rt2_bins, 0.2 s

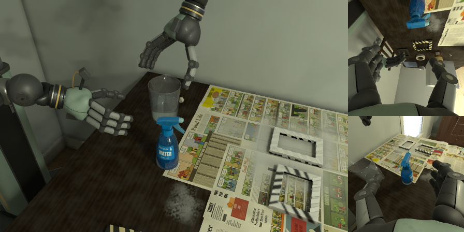R 479 -30 988, 77 51 -39, 55 -83 2, 112, tips 0 -65 145, 23 64 147, 0 64 147, -23 64 147. L 574 53 1079, -22 -47 -85, 96 -27 -10, 109, tips 0 64 145, 23 -63 147, 0 -63 147, -23 -63 147. Camera 819 -552 1464, -27 73 -63, 93 36 2

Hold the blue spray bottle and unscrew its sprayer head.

0 129 131 119 128 132 124 30 128 128 128 128 128 128 128 128 128 128 128 128 129 122 125 150 96 63 34 128 128 128 128 128 128 128 128 128 128 128 128
